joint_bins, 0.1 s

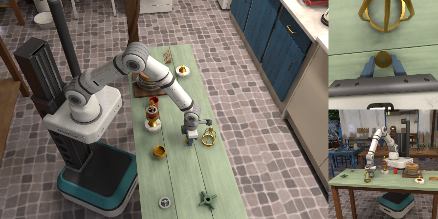R joints -10 43 100 0 36 -20, 605 93 14, 1 0 -100, 50 -87 0, 39. Torso joints 499. Base. Camera 786 -715 1239, -24 59 -77, 92 38 1

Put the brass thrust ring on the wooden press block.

128 125 128 128 130 128 0 128 128 128 128
